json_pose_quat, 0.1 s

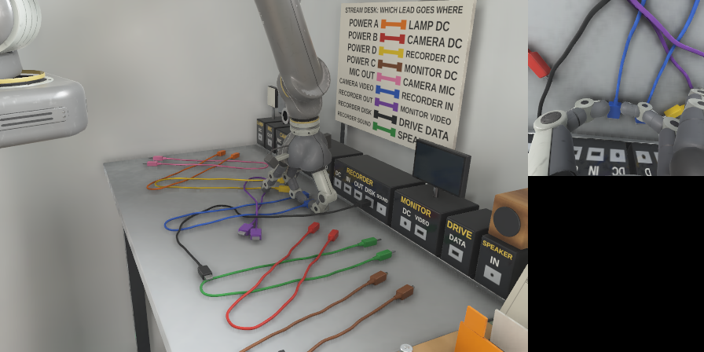R 572 -187 864, 13 4 -99, 13 99 5, 15, tips 0 -22 157, 30 120 161, 0 17 159, -30 111 168. Base. Camera -113 -824 1267, 62 71 -34, 75 -66 0
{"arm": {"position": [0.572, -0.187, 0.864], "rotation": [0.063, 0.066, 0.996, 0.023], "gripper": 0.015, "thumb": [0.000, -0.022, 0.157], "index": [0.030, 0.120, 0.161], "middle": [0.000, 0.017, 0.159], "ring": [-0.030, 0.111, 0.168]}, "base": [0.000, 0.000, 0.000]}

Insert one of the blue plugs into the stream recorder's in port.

{"arm": {"position": [0.571, -0.189, 0.862], "rotation": [0.063, 0.066, 0.996, 0.014], "gripper": 0.000, "thumb": [0.000, -0.011, 0.152], "index": [0.030, 0.110, 0.169], "middle": [0.000, 0.000, 0.150], "ring": [-0.030, 0.103, 0.173]}}
